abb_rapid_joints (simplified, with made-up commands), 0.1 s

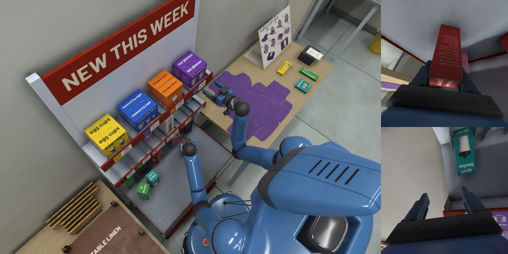R joints 16 28 139 7 -92 -3, 594 -332 1142, 96 -14 -25, 14 99 -2, 79. L joints -33 22 96 6 -87 -10, 556 -124 807, 37 -37 -85, 70 71 0, 60. Torso joints 538. Base. Camera 191 387 2160, 28 -40 -87, -74 -67 7
T_ROB_R: MoveAbsJ [15.8,27.9,138.8,7.3,-91.5,-3.0], v10, fine, tool0;
T_ROB_R: g_MoveTo 78.7;
T_ROB_L: MoveAbsJ [-33.1,22.2,95.9,6.2,-86.8,-10.3], v10, fine, tool0;
T_ROB_L: g_MoveTo 59.7;
Set_torso [537.8];
Set_base [0.0,0.0,0.0];

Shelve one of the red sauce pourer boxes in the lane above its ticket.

T_ROB_L: MoveAbsJ [-33.1,22.1,95.6,6.2,-86.4,-10.3], v20, fine, tool0;
T_ROB_L: g_MoveTo 72.7;
Set_base [0.1,-0.1,0.0];
